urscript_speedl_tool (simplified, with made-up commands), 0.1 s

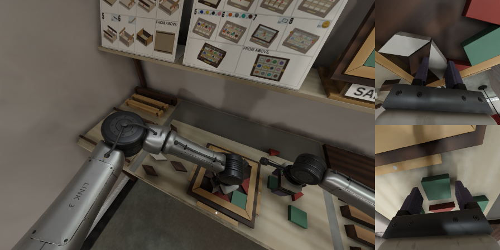R 388 575 145, 0 100 0, 42 0 91, 72. L 136 562 139, 0 100 0, 34 0 -94, 37. Base. Head 5 51. Camera 618, 0 78 63, 100 0 0

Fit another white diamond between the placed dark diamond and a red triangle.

right: speedl(in_tool([-0.001, -0.002, 0.005, 0.00, 0.00, 0.00]), a=5)
right: rq_move(60)
left: speedl(in_tool([0.000, 0.000, 0.000, 0.00, 0.00, 0.00]), a=5)
left: rq_move(179)
set_base([0.000, 0.000, 0.00])
set_head([0.00, 0.00])
